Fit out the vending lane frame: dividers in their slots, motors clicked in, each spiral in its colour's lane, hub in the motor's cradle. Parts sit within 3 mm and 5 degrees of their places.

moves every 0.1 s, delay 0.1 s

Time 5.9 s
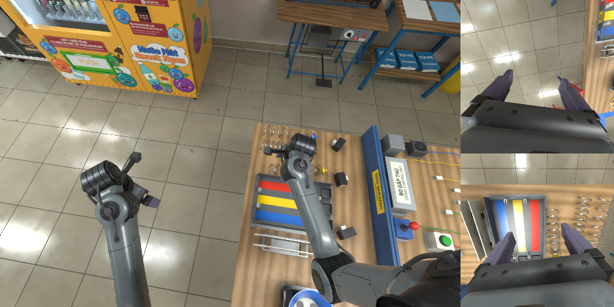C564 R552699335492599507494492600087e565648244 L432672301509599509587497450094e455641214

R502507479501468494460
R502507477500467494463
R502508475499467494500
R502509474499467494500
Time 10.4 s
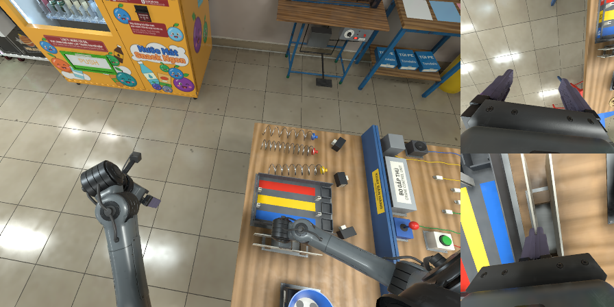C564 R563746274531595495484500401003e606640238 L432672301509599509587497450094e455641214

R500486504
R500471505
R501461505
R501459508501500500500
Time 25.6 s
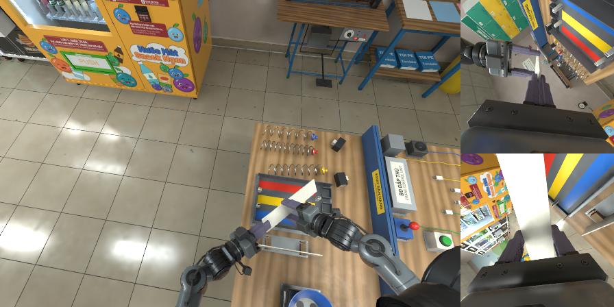C564 R552698296448570549532569435057e618620198 L534693283579518558448570549003e463648177

hold
hold
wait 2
R506492494
R512483488
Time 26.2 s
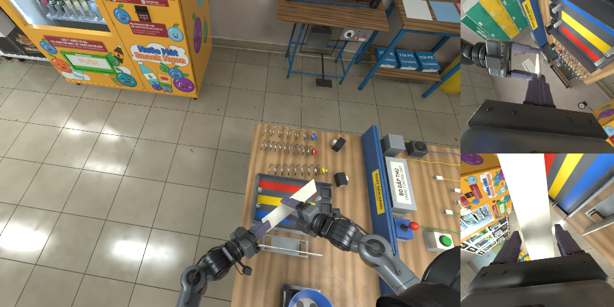C564 R552697296448570549532569435069e618620198 L534693283579518558448570549003e463648177

R516479485 L501499500
R516479486 L500499501501500500500
R511486491499499499500 L501501501505500504500
R506495499499499497500 L502503501511500508500
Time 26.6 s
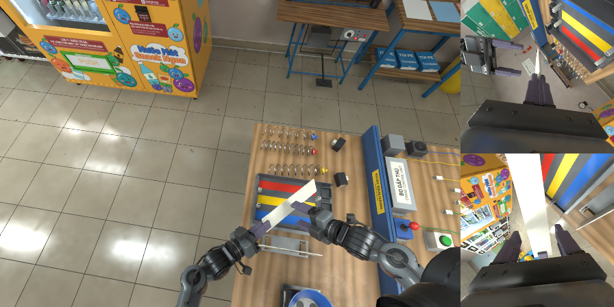C564 R559689290449570549532569435069e623610193 L534693283579518559447569550003e463648177

R506499506499498494500 L503505502516499513500
R508499509498497492460 L505508503520499517500
R511499512498496491460 L510511504524500521500
R513501515497495490460 L511514505526500525500
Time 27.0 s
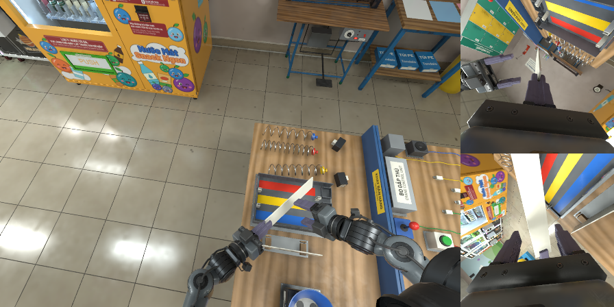C564 R562688292454576545541564435069e626609196 L537696284574519564434540564003e463648176

R513503517497495490463 L511515505526500526500
R512506518497495490500 L511514505526500526500
R509509517497496491500 L509512504523500525500
R505512516497496492500 L507509503519500523500
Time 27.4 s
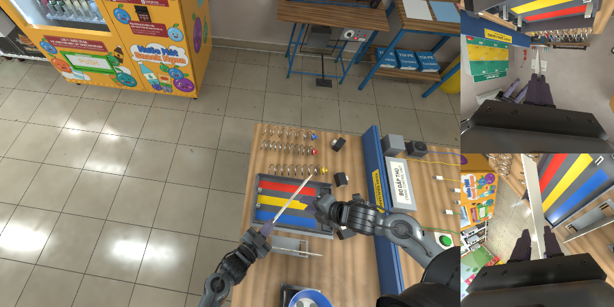C564 R567689299462584539553555436029e633611209 L541702286567520571429492570003e464648179

R501515512497497493500 L504506502515500518500
R499514509498498495500 L502503501511500513500
R498509504 L501501500506500507500
R500503501500499499500
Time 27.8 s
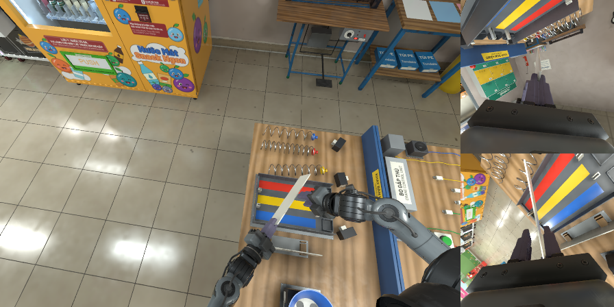C564 R568696305469589534562546436028e634615220 L543705287561521576437455563003e466648180

Re497502497
hold
hold
R496509504
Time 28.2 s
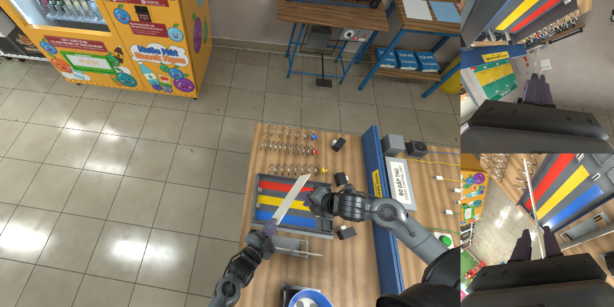C564 R568696305469589534562546437028e633616220 L543705287561521576437454563003e466648180

R493517508
R491521509
R493521508
R494520507
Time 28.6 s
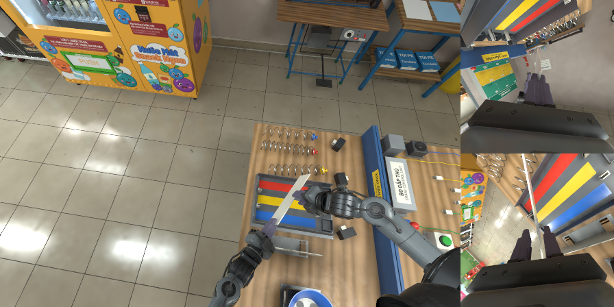C564 R565703308469589534562546437028e630621223 L543705287561521576437454563003e466648180

R494516506
R496509504
hold
R501500500
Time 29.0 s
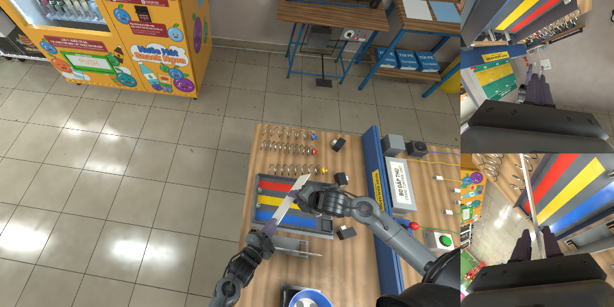C564 R563709310469589534562546437028e627625225 L543705287561521576437454563003e466648180

R501500500500500500472
hold
hold
hold
hold
